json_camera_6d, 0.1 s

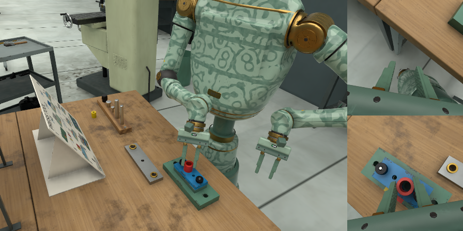R 55 173 906, -17 99 1, -98 -17 11, 31. L 333 210 926, -31 94 11, -85 -33 42, 39. Base. Camera 699, 8 -85 -52
{"right": {"position": [0.055, 0.173, 0.906], "rotation": [-0.110, -0.008, -0.994, -0.979, -0.172, 0.110], "gripper": 0.031}, "left": {"position": [0.333, 0.210, 0.926], "rotation": [-0.428, -0.038, -0.903, -0.849, -0.327, 0.416], "gripper": 0.039}, "base": [0.000, 0.000, 0.000]}

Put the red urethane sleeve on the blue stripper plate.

{"right": {"position": [0.055, 0.173, 0.906], "rotation": [-0.110, -0.007, -0.994, -0.979, -0.173, 0.110], "gripper": 0.045}, "left": {"position": [0.333, 0.210, 0.926], "rotation": [-0.428, -0.038, -0.903, -0.849, -0.326, 0.416], "gripper": 0.039}, "base": [0.000, 0.000, 0.000]}
